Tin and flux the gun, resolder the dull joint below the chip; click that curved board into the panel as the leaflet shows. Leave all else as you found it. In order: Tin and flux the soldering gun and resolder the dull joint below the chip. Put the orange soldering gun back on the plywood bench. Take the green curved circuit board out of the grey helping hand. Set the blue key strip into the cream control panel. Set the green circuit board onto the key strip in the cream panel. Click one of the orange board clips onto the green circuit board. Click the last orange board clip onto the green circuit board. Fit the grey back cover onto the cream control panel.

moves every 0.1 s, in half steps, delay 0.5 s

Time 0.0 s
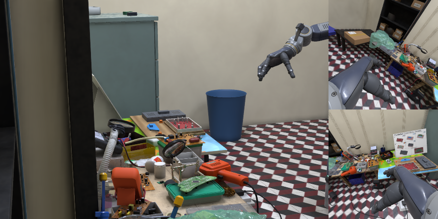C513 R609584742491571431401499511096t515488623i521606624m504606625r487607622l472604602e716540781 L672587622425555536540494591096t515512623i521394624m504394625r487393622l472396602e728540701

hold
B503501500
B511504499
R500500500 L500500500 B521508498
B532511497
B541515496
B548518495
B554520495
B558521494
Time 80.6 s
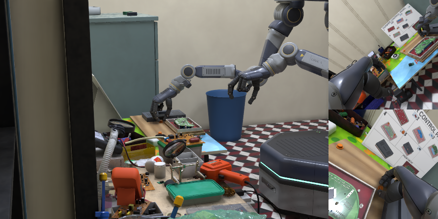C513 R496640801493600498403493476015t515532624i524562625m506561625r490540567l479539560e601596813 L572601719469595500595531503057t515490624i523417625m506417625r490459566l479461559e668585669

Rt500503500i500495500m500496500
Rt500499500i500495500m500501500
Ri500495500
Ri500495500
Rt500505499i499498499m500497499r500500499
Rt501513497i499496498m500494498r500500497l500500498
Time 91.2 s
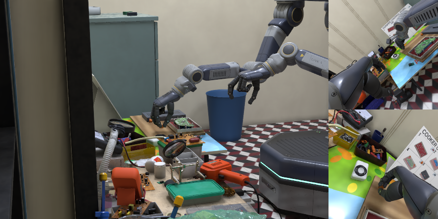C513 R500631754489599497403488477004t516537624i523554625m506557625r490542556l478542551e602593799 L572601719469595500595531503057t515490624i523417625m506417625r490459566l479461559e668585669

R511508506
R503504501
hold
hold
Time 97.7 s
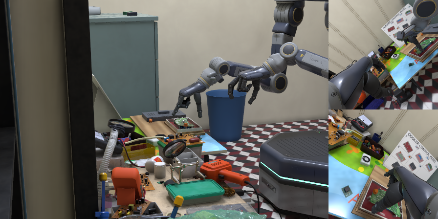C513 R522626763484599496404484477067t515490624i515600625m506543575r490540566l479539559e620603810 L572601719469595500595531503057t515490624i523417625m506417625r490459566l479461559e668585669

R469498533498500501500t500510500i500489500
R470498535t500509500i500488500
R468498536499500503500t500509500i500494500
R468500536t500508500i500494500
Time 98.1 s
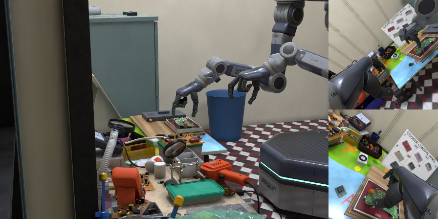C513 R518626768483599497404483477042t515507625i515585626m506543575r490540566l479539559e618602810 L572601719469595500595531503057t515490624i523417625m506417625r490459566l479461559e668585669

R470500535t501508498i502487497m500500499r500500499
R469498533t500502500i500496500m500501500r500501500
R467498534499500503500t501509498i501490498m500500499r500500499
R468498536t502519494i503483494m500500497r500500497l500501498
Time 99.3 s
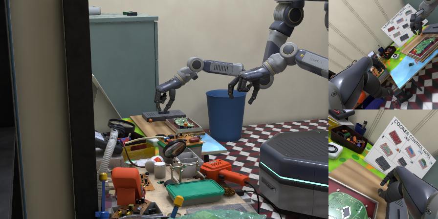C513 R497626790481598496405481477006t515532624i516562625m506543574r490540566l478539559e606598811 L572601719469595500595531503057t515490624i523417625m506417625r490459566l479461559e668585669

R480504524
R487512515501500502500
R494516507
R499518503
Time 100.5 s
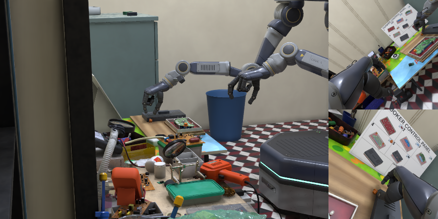C513 R484632803480598495405480477012t515528625i515566626m506544575r490540566l478539560e596593814 L572601719469595500595531503057t515490624i523417625m506417625r490459566l479461559e668585669

R502504499500512496500t500501500i500499500
R499512498500524489500
R498514496501526488500
R499516498502522490500
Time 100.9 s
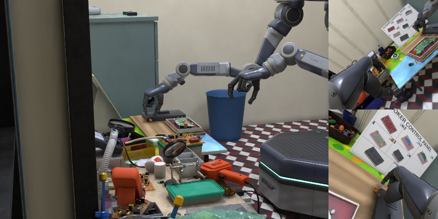C513 R484633803480598495405479477012t515528625i515566626m506544575r490540566l478539560e596593814 L572601719469595500595531503057t515490624i523417625m506417625r490459566l479461559e668585669

R502518499
R502520499500504500500
R502518499500502500500
R502512499
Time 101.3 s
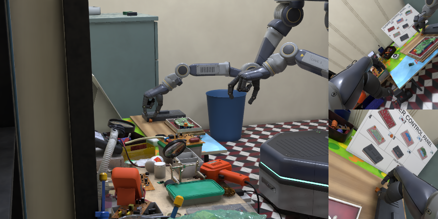C513 R484635803486599498402485490011t515528625i515565626m506543575r490540566l478539560e595592812 L572601719469595500595531503057t515490624i523417625m506417625r490459566l479461559e668585669

hold
R501500502
hold
hold
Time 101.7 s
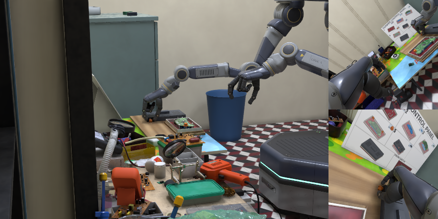C513 R484640802488599499401488496011t515528625i515565626m506543575r490540566l478539560e594591811 L572601719469595500595531503057t515490624i523417625m506417625r490459566l479461559e668585669

Rt499505500i500494500
hold
Rt500505500i501494500
Rt500505500i501494500
Rt500505500i500494500
Rt500503499i500496499l500500499
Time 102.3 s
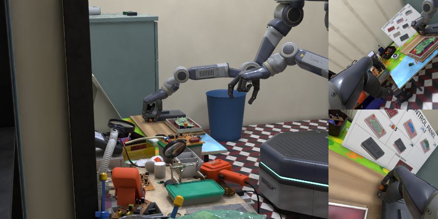C513 R484640802488599499401488496009t515529625i515564626m506543574r490540566l478539560e594591811 L572601719469595500595531503057t515490624i523417625m506417625r490459566l479461559e668585669

Rt501506498i501493497m500500497r500500497l501501498
Rl501500497
Rt501508498i501493498m500500497r500500497l501500497
Rt501507499i501494499m500500497r500500497
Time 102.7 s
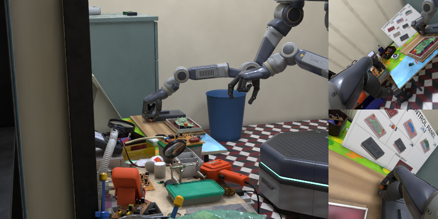C513 R484640802488599499401488496002t515534625i516558627m506543574r490540566l478539560e594591811 L572601719469595500595531503057t515490624i523417625m506417625r490459566l479461559e668585669

Rm500500497l500501498
R502496499r500501498
R500494496t501507498i501493498
R500492491
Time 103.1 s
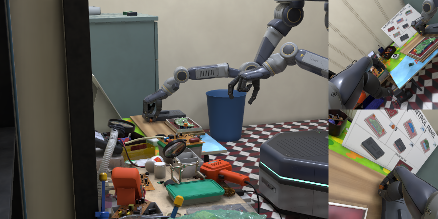C513 R484640802488599499401488496001t515534625i516557626m506544572r490540563l479539557e594591811 L572601719469595500595531503057t515490624i523417625m506417625r490459566l479461559e668585669

R502490484
R504490474
R504494465500492500500
R505496456500478500500
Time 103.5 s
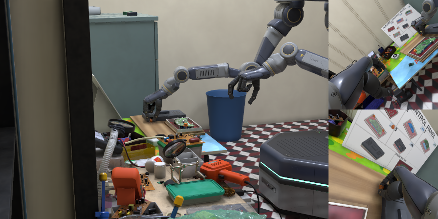C513 R485640802488599499401488496001t514534625i516557626m506544569r490541561l479540555e594591811 L572601719469595500595531503057t515490624i523417625m506417625r490459566l479461559e668585669

R506498454500468500500
R504498455500462500500
R504498455500458500500
R506498454498458501500
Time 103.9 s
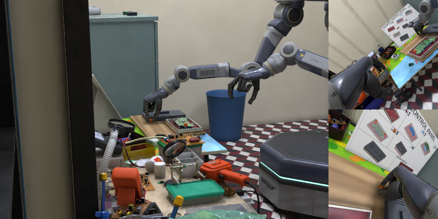C513 R485638796488599499401488493001t514534625i516557626m506544569r490541561l479540555e594591809 L572601719469595500595531503057t515490624i523417625m506417625r490459566l479461559e668585669

R507500456498458501500
R505500456498460501500
R503502468500470500500
R502504486
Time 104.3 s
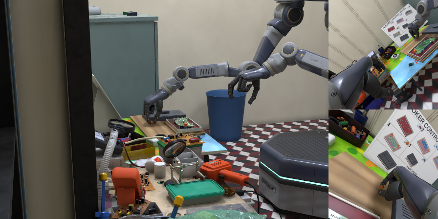C513 R486638786489599497407488466001t514534625i516557626m506544569r490541561l479540555e592590810 L572601719469595500595531503057t515490624i523417625m506417625r490459566l479461559e668585669

R501506497
R502506499
hold
hold
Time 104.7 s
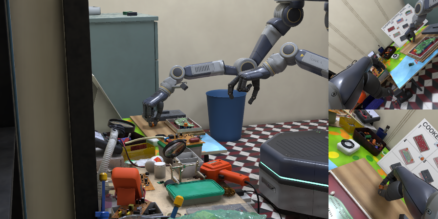C513 R487639777490599493420488441001t514534625i516557626m506544569r490541561l479540555e587586810 L572601719469595500595531503057t515490624i523417625m506417625r490459566l479461559e668585669

hold
Rt502505499i501495499
Rt500502500i500498500
Rt500499500i500501500
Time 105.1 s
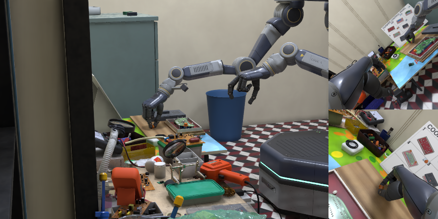C513 R487640776490599493420488441001t514534625i516557626m506544569r490541561l479540555e587586810 L572601719469595500595531503057t515490624i523417625m506417625r490459566l479461559e668585669

Rt500498500i500502500
Rt500497499i500503499
Rt500496499i499504499
Rt500493500i499509499m500500502r500500502l500500502
Rt500496500i499507500m500499503r500499503l500499502
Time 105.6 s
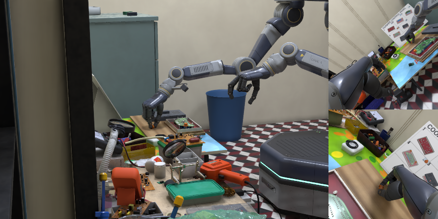C513 R487640776490599493420488441002t514534625i516558627m506544569r490541561l479540555e587586810 L572601719469595500595531503057t515490624i523417625m506417625r490459566l479461559e668585669

Rt501498500m500499503r500499504l500499503
Rm500500502r500500502
Ri500500499m500500502r500500502l500500502
R501494502m500501502
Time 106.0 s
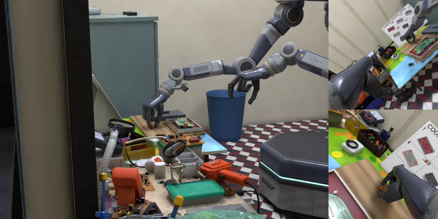C513 R487640776490599493420488441010t514529624i515563626m506544569r490541561l479540555e587586810 L572601719469595500595531503057t515490624i523417625m506417625r490459566l479461559e668585669

R501486502
R500478500
R502474499498504501500
R503482501489520500500
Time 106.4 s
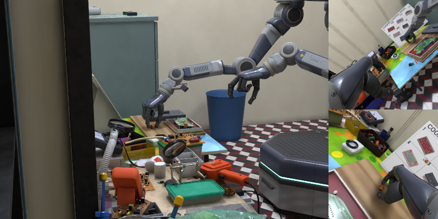C513 R487640776490599493420488441013t515527624i515567626m506543573r490540565l479539559e587586810 L572601719469595500595531503057t515490624i523417625m506417625r490459566l479461559e668585669

R502492504480540500500
R502498504478550499500e535522480
R502498504476552500500
R502498504476552500500
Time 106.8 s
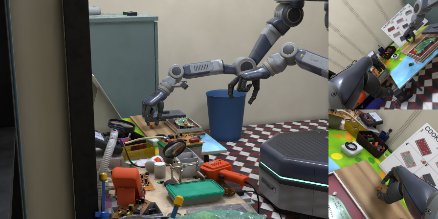C513 R487637776490599493420488441013t515527624i515567625m507544574r490540566l478539559e587586810 L572601719469595500595531503057t515490624i523417625m506417625r490459566l479461559e668585669

R502498504475552498500
R503498501475552498500
R503500501476552500500
R503500501476552500500
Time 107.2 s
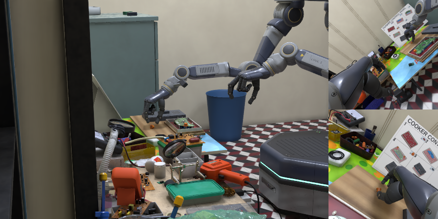C513 R487635776486597481405481475013t515527624i515567625m507544574r490540566l478539559e595591807 L572600719469595500595531503057t515490624i523417625m506417625r490459566l479461559e668585669

R503500503476554500500
R503498501478554499500
R503498501478552499500
R504498500475552498500
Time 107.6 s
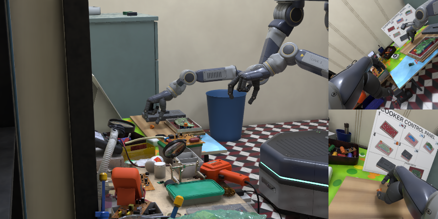C513 R487635777477593470403481517013t515527624i515567625m507544574r490540566l478539559e602593802 L572601719469595500595531503057t515490624i523417625m506417625r490459566l479461559e668585669

R504498500476550500500
R503500501482542499500
R501498502487530499500
hold
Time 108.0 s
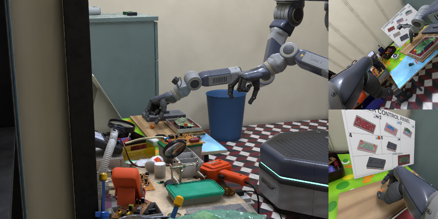C513 R487635777465587465418489556013t515527624i515567625m507544574r490540566l478539559e605592795 L572601719469595500595531503057t515490624i523417625m506417625r490459566l479461559e668585669

R500498500498504501500
hold
hold
R503508503500504500500
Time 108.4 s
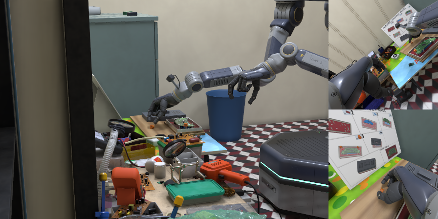C513 R487635777454582466439499579013t515527624i515567625m507544574r490540566l478539559e604590790 L572601719469595500595531503057t515490624i523417625m506417625r490459566l479461559e668585669

R504518505500506500500
R502522504500504500500
R501520502
R501516502
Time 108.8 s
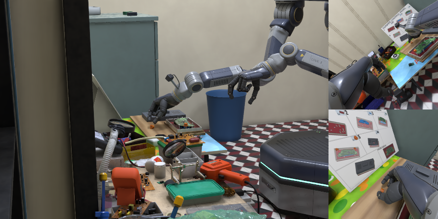C513 R487635777454582466440499580013t515527624i515567625m507544574r490540566l478539559e604590790 L572601719469595500595531503057t515490624i523417625m506417625r490459566l479461559e668585669

R501510502
hold
R500500500
hold
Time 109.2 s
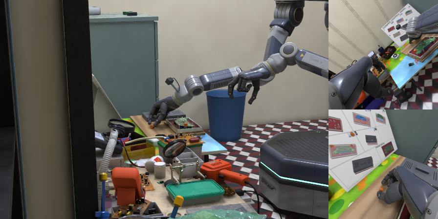C513 R488639777453582467443499582013t515527624i515567625m507544574r490540566l478539559e603590791 L572601719469595500595531503057t515490624i523417625m506417625r490459566l479461559e668585669

hold
R503498503499496498500t500504500i500498501
R505498502499490498500t500505500i500497501
R503500501500492500500t500505500i500496500
R501500502t500505500i501493500
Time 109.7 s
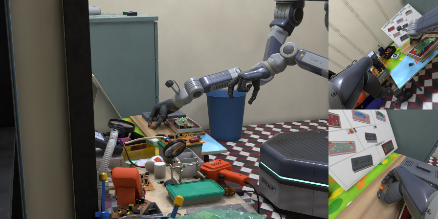C513 R487641777453582467443499582013t515527624i515567625m507544574r490540566l478539559e603590791 L572601719469595500595531503057t515490624i523417625m506417625r490459566l479461559e668585669

Rt500504500i501494500
Rt500504500i501494500
Rt500501499i500497499
Rt500506498i500493498m500500498r500501499l501500499
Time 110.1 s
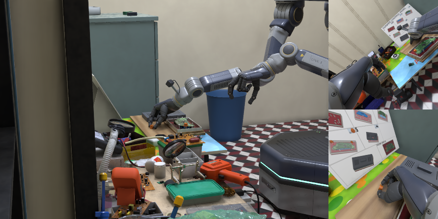C513 R488641777455582465439500579008t515531624i515564626m507544574r490540566l478539559e604591792 L572601719469595500595531503057t515490624i523417625m506417625r490459566l479461559e668585669

Rm500500497r500500497l501500497
Rt500507498i501494498m500500497
Rm500500497r500500497l500500497
Rt501505499i501496499m500500497r499500497
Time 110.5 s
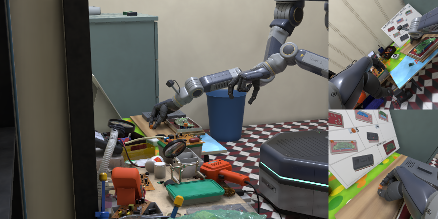C513 R488641777455582465439500579003t515534625i516560626m507544574r490540566l478539559e604591792 L572601719469595500595531503057t515490624i523417625m506417625r490459566l479461559e668585669

R503496501m500500497r499501498l500501498
R503494501l500501499
R500492500t500505499
R500488500
